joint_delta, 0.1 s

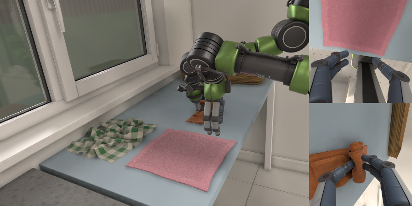R joints -21 14 71 -8 -88 111, 519 -176 829, 0 -75 -66, 0 -66 75, 14, tips 0 -20 144, 12 10 146, -12 10 146. L joints 0 -18 120 40 -97 102, 352 149 897, 0 0 -100, 8 -100 0, 56, tips 0 37 146, 12 -36 146, -12 -36 147. Torso joints 709. Base. Camera 126 782 1231, 53 -77 -35, -84 -53 -12

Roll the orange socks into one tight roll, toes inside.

R519487538547493477532t500490502i500521500m500521500 L500500500500500500501t500500500 B500500500
